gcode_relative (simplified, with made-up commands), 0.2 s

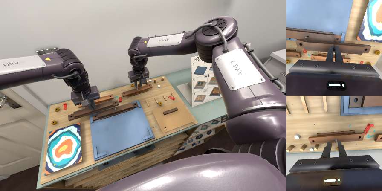R 628 -179 82, 14 1 -99, -4 100 0, 22. L 535 98 112, 0 0 -100, -3 100 0, 5. Base. Camera 130 -26 631, 58 -22 -78, -35 -94 0

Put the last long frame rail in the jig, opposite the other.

T1 G91 G1 X-0.5 Y-0.4 Z0.3
T2 G91 G1 X-42.9 Y-22.6 Z0.0 A0.0 B-0.2 C-0.5 S0.3
